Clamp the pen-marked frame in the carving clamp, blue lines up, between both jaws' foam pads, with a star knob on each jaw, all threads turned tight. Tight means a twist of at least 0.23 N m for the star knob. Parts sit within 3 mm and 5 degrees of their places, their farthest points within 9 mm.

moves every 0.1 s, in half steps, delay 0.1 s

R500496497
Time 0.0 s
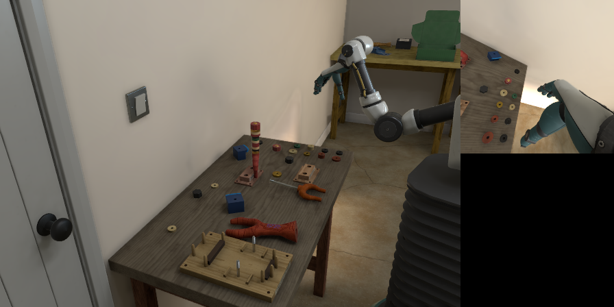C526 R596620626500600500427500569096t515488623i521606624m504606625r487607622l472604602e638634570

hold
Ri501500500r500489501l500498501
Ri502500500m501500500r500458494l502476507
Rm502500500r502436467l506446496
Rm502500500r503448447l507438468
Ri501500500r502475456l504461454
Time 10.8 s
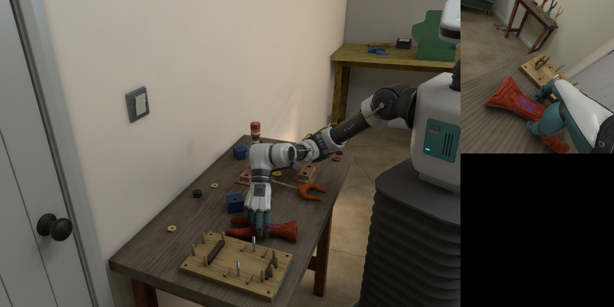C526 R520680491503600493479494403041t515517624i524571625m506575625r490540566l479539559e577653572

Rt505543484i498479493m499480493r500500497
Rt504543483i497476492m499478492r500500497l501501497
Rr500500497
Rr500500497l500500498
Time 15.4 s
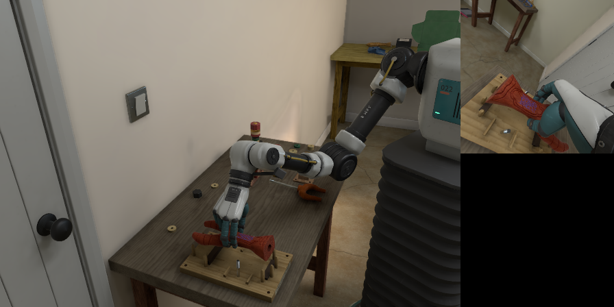C526 R498661457498600498456497410038t515520624i523571625m507574625r490543556l478542551e577636512

R503500498
R504502499501500502500
R503504500502500503500
R503506500
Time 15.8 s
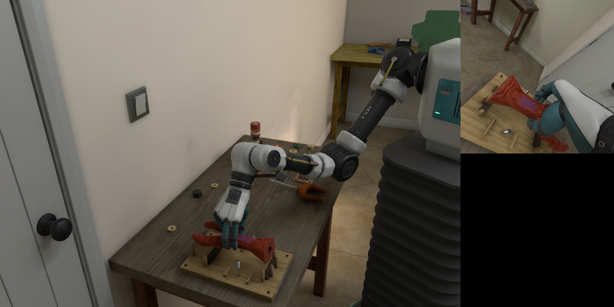C526 R498662456496600499456497410038t515520624i523571625m507574625r490543556l478542551e578636512

R504506499
R504506499
R504506499
R502506499
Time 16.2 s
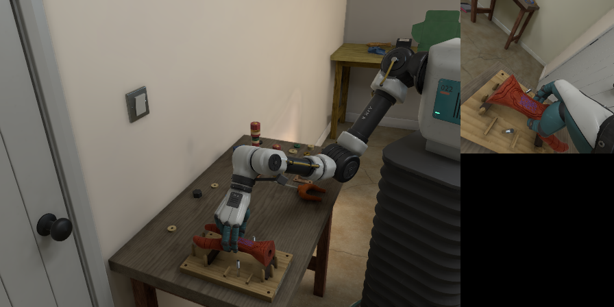C526 R499665456496600499456497410038t515520624i523571625m507574625r490543556l478542551e579637512

R502506499
R504506499
R504506499
R504506499
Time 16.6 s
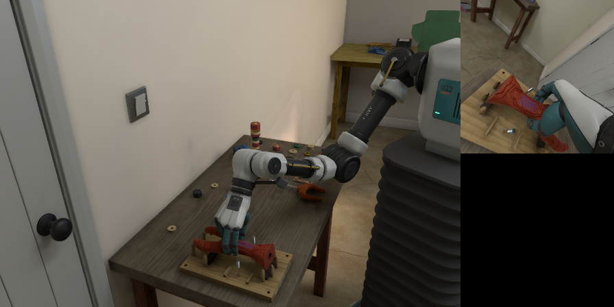C526 R499667456496600499456497410038t515520624i523571625m507574625r490543556l478542551e579637512

R503506500
R503506500
R503506500
R504508499
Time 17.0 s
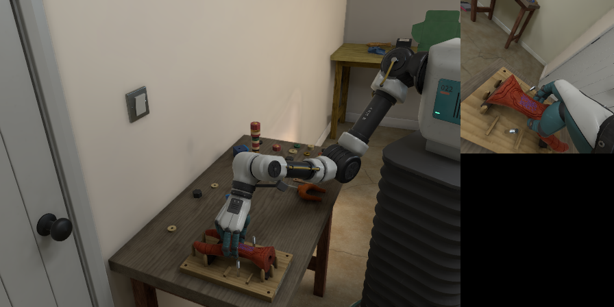C526 R499670456496600499456497410038t515520624i523571625m507574625r490543556l478542551e580638512

R503508498
R503506498
R502504499
R503504500
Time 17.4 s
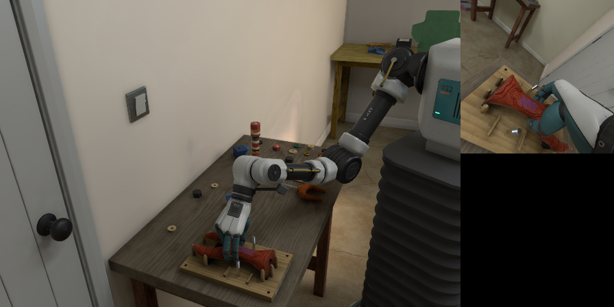C526 R499672456496600499456497410038t515520624i523571625m507574625r490543556l478542551e580638512

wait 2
R503500500t501523494i500488497m499489497
Rt501500500i500499500m500499500
Rt500498500i500502500m500502500
Rt500496500i499504500m500504500
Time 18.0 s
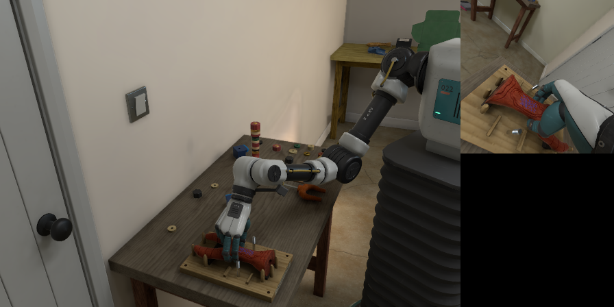C526 R499672456495600499456497410042t515517624i523572626m506576625r490543556l478542551e580638512

Rt500490500i500511500m500510500r500499502l500499501
Ri500511500m500512500r500500504l501498504
Rt500495500i501507500m500505500r500499504l500499503
Rm500499500r500498507l501498505
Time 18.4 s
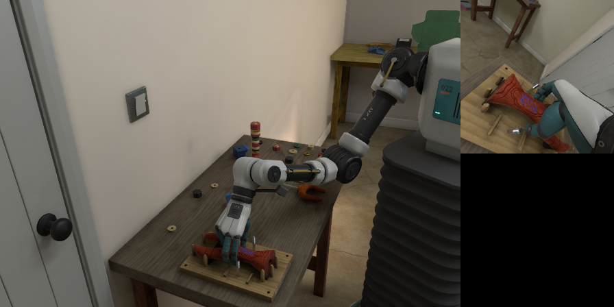C526 R499673456496600499456497410062t515508624i523583626m506587625r490542559l478541554e580638512

Rt500502500l500500503
Rl500500503
Rr500500502l500500502
hold
Rr500500501
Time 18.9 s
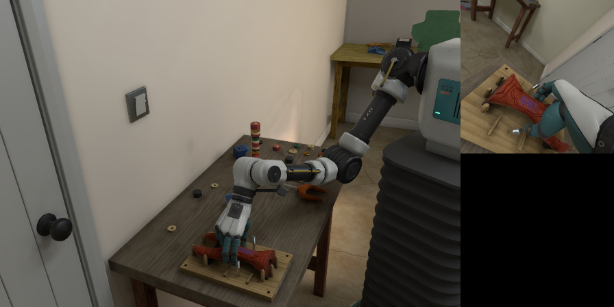C526 R499673456496600499456497410058t515510624i524583626m506583625r490540565l478540558e580638512

R504494499t500494500i500506500m500506500l501500501
R504480499t500486500i500514500m500514500
R503462500
R501442509500502500500l500499501
R501434522500508500500
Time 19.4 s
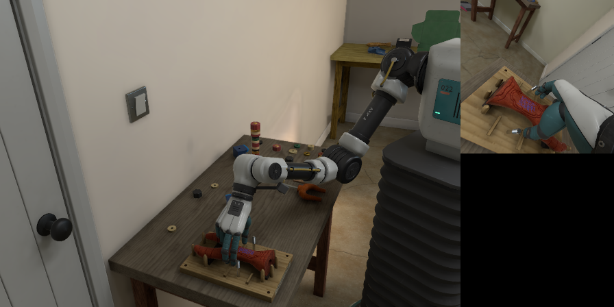C526 R499668456496600499456497410083t515498625i524596626m506596625r490540566l479540559e579638512

R500450549499520498500
R501472578500530497500
R502490592500536497500
R500494593502538499500
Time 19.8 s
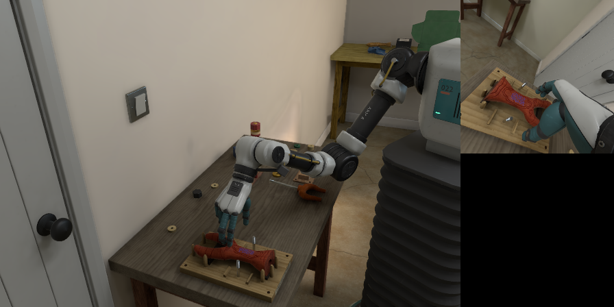C526 R499660468497600499442498418086t515496624i524597626m506597625r490540566l479539560e580640524

R499498592500538500500
R499498592499538498500
R501498590500536497500
R501496590500536497500
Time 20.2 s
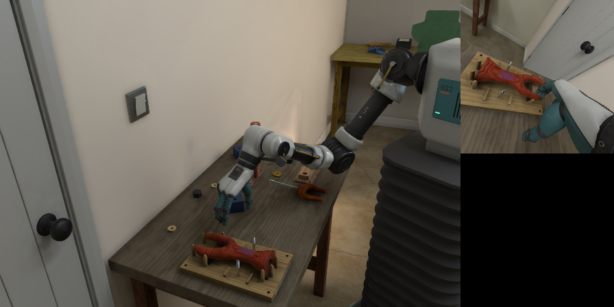C526 R499660488498600500422498437086t515496624i524597626m506597625r490540566l479539560e583642542

R499496592499538498500
R501498590499538498500
R501498590502538499500
R500498586502536499500
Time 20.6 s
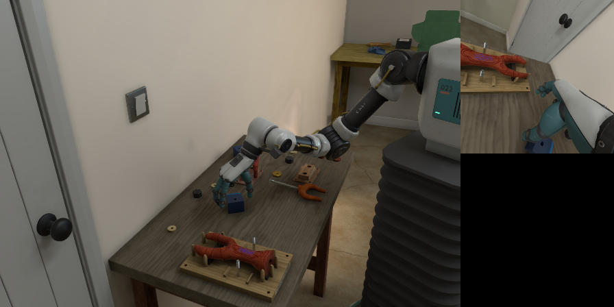C526 R499660507499600500408499460086t515496624i524597626m506597625r490540566l479539560e584638562

R500498576499530498500
R501500560499524498500
R501506539500516500500
R502512523500510500500
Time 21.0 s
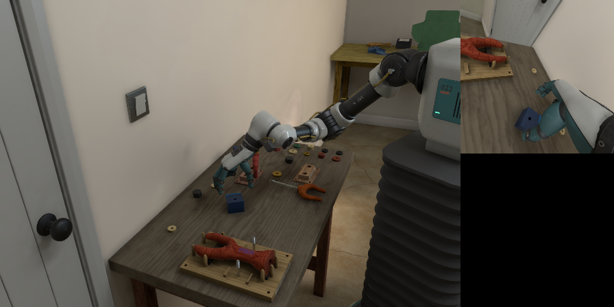C526 R499660522500600499402500480086t515496624i524597626m506597625r490540566l479539560e585630577

R501510512500506500500
R500502503
hold
hold
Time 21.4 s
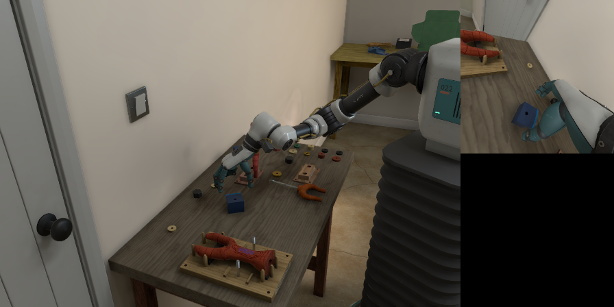C526 R499662524500600499401499483086t515496624i524597626m506597625r490540566l479539560e586629578

hold
hold
hold
R500498497
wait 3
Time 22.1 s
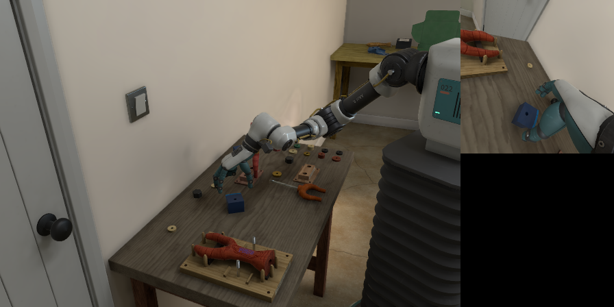C526 R498662524500600499401500483086t515496624i524597626m506597625r490540566l479539560e586630577

R500518497502498499500t500505500i500496500m500495500
R500538497
R502552496t500505500i500496500m500495500
R500554497t500504500i500496500m500495500
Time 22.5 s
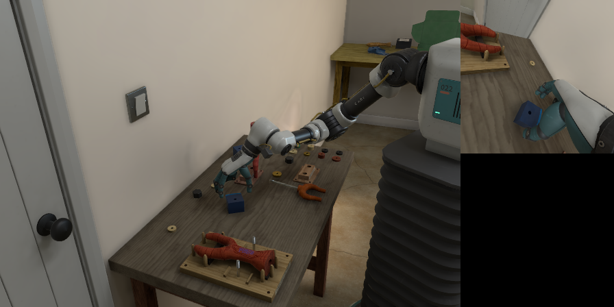C526 R498669524500600500402500482077t515501624i524593626m506592625r490540566l479539560e588634574

R502546499t500505500i500496500m500495500
R502530499i500496500m500495500
R502514499t500504500i500496500m500495500
Rt500504500i500496500m500495500
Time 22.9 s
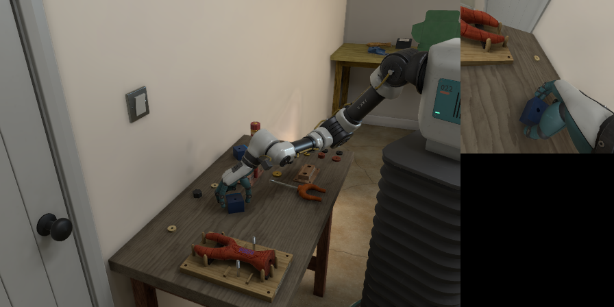C526 R498677524500600500402500482067t515506624i524588626m506587625r490540566l479539560e591637570

Rt500504500i500496500m500495500
Rt500504500i500496500m500495500
Rt500504500i500496500m500495500
Rt500504500i500496500m500495500
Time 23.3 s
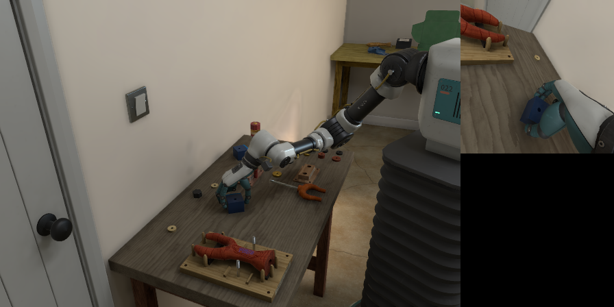C526 R498677524500600500402500482057t515510624i524583626m506580625r490540566l479539560e591637570

Rt500504500i500495500m500495500
Rt500504500i500495500m500499500
Rt500499500i500495500m500501500
Ri500495500
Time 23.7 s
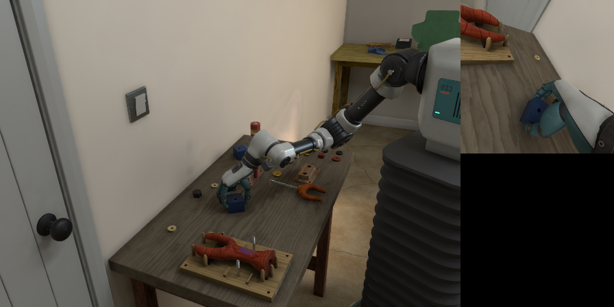C526 R498677524500600500402500482052t515512625i524578626m506579625r490540566l479539560e591637570

Rt500509499m500495499l500500499
Rt502528495i499489498m500487497r500500497l500500498
Rt504543488i498482496m499480494l501500497
Rt504545486i498479495m499479493r500500497
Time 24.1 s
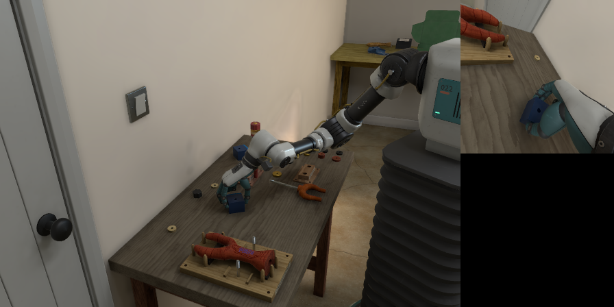C526 R498677524500600500402500482048t515514624i524577626m506577625r490540564l479539558e591637570

Rt504545485i498477494m499477492r500500497l501501497
Ri498476494r500500497
Rr500500497l501500498
R502488499r500500497l500500498
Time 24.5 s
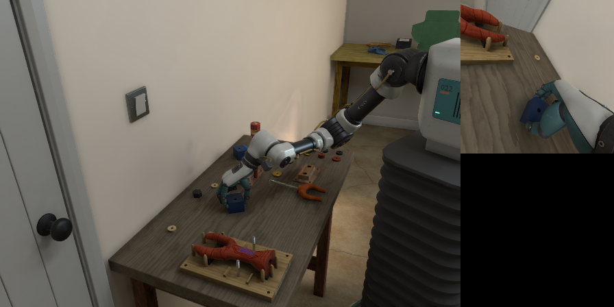C526 R498677524500600500402500482047t515514624i524577626m506577625r490540560l479540555e591637570

R502470499
R502448499r500501497l500500498
R502430499
R499418491500492500500l500501498
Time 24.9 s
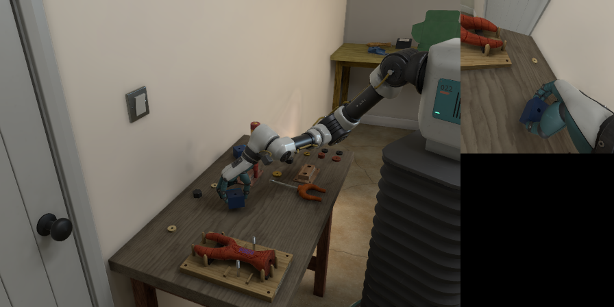C526 R498669524500600500402500482047t515514624i524577626m506577625r490541557l479539553e588633574

R489414478500482500500
R485428469500474500500r499501499
R487458468500466500500
R489480471500462500500r499502499l500501499
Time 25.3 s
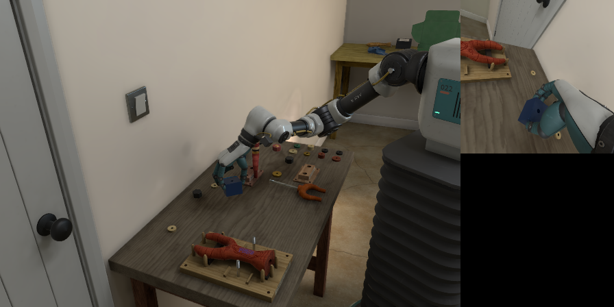C526 R496655519500600500406500465047t515514624i524577626m506577625r490542556l478541551e581627575

R490492475500460500500
R490496480500462500500
R493496483500462500500
R496496488500460500500
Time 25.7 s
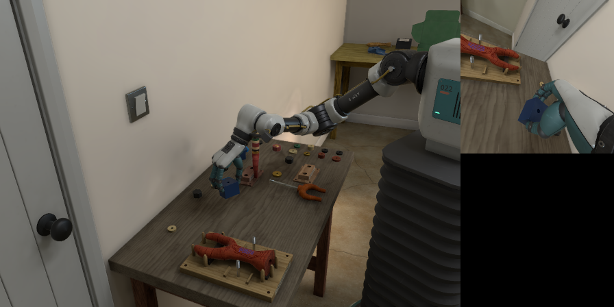C526 R493655515501600501420501441047t515514624i524577626m506577625r490543556l478542551e577626573

R499494491500460500500
R500494493498462501500
R501496494498462501500
R502496499500460500500
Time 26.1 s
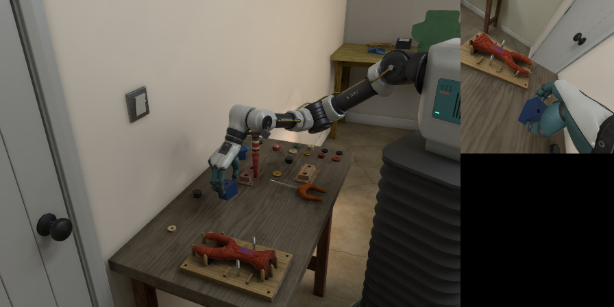C526 R493655513500600500440500420047t515514624i524577626m506577625r490543556l478542550e573623573

R503494500500460500500
R504494502500460500500
R506496505500462500500
R507496507500462500500
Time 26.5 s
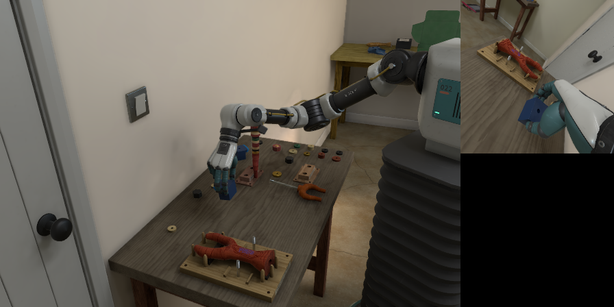C526 R493655514500600500465500406047t515514624i524577626m506577625r490543556l478542550e570620571

R510496510500460500500
R511494512500460500500
R512494516500460500500
R513496518500462500500
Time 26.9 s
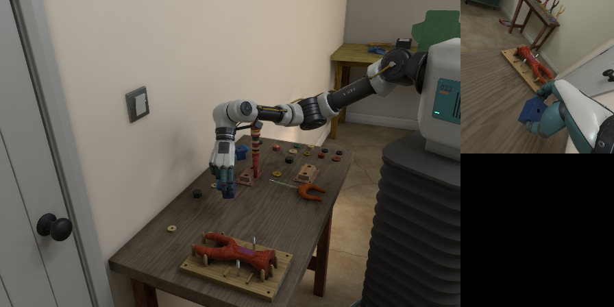C526 R495655517500600500493500400047t515514624i524577626m506577625r490543556l478542550e567618569

R515496521500462500500
R517494524500462500500
R519494526500460500500
R521494529500462500500
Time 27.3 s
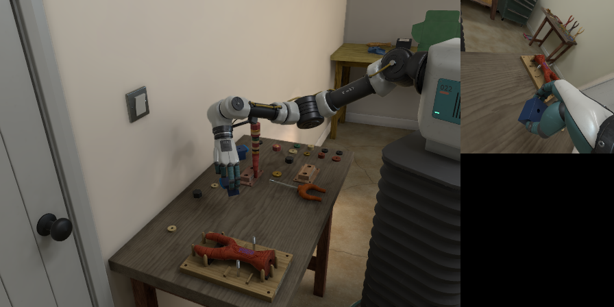C526 R497655521500600500521500402047t515514624i524577626m506577625r490543556l478542550e564616568

R522496534500462500500
R522496534503466500500
R520494532502470499500
R518494529500476500500
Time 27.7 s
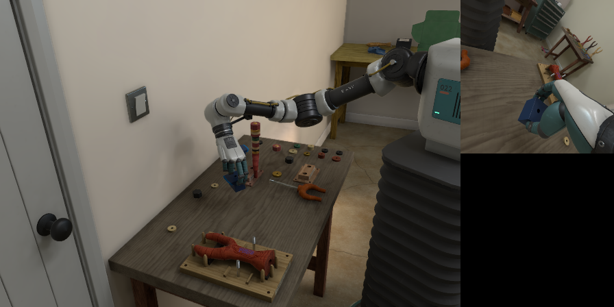C526 R501655528500600500545500411047t515514624i524577626m506577625r490543556l478542550e563614568

R517494524500484500500
R514496517500490500500
hold
hold
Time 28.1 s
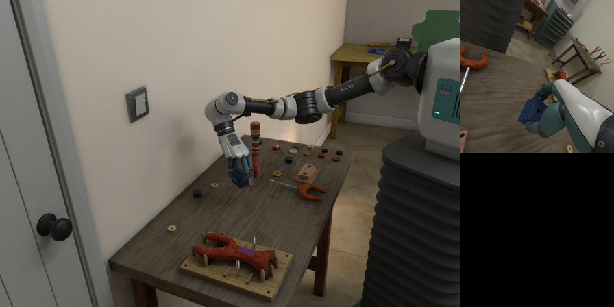C526 R504655532500600500552500415047t515514624i524577626m506577625r490543556l478542550e564613571

hold
B500500501
B498499507
B496497519
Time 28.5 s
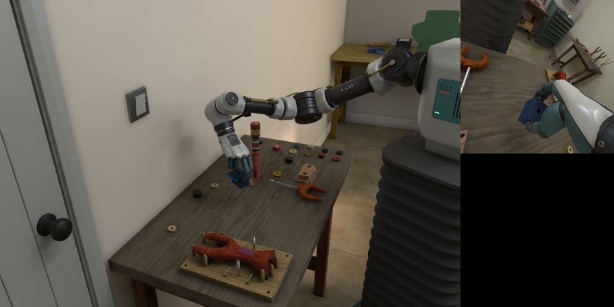C526 R503655531500600500553500415047t515514624i524577626m506577625r490543556l478542550e564613570

B493495534
B490493547
B487491558
B486489566
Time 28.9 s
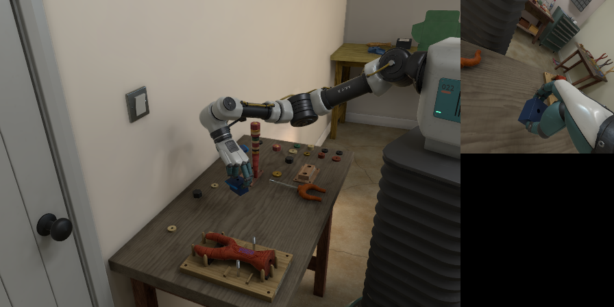C526 R502655515500600500563500423047t515514624i524577626m506577625r490543556l478542550e556613562

B485488571
B485488574
B485488573
B485488571
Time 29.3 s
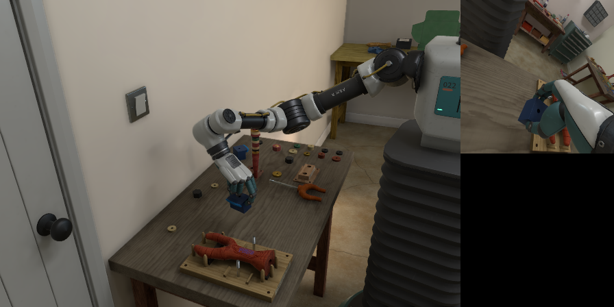C526 R504655490500600500579500438047t515514624i524577626m506577625r490543556l478542550e547613547

B486490564
B489491555
B491493544
B493495532
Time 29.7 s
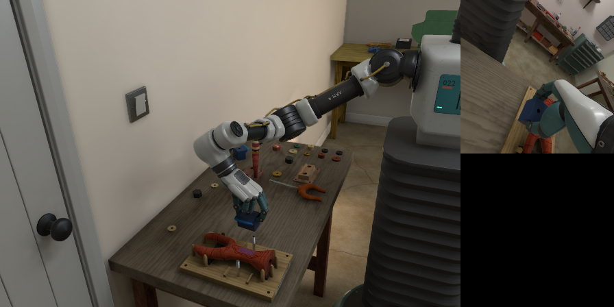C526 R509655471500600500588500453047t515514624i524577626m506577625r490543556l478542550e542613534

B496498518
hold
hold
hold
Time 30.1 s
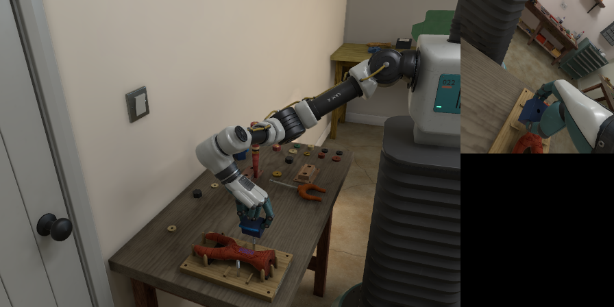C526 R511655467500600500590500455047t515514624i524577626m506577625r490543556l478542550e541613532

R501496502
hold
hold
hold
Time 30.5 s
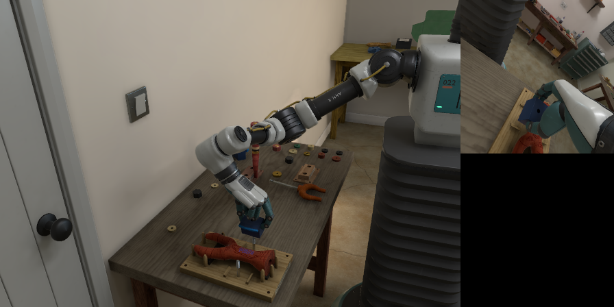C526 R510655467500600500589500455047t515514624i524577626m506577625r490543556l478542550e541613532

hold
R504496502496500501500
R506496501492500503500
R506498501486498505500
R507498500485498506500t505545485i497476494m500478493
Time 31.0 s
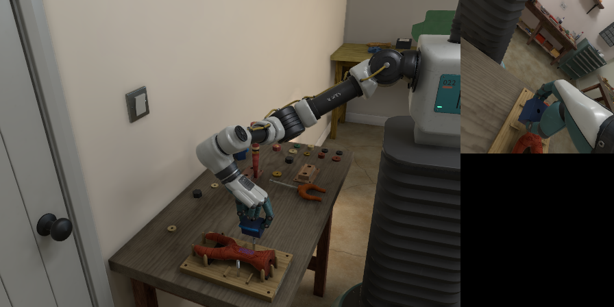C526 R511655467499600497590499456047t515514624i524577626m506577625r490543556l478542550e541612536

R506500501486498505500
R504500499490498503500
hold
hold
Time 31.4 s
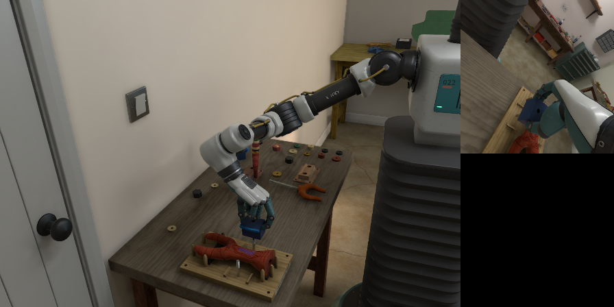C526 R511656466496599488590498457047t516514624i524577626m507577625r490543556l478542550e540610540

hold
R504496502
R504498502498500501500
R504502502
